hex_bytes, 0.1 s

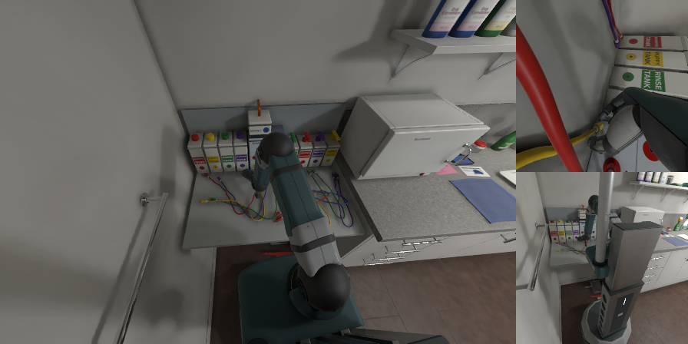R -29 800 678, 33 64 69, -89 -3 45, 23, tips 13 21 124, 15 74 126, 6 44 74. Base. Head -10 49. Camera 1661, 0 76 65, 100 0 0

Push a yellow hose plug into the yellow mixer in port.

800800800800800800DB87FE8528048007AC800800800800800800800800800
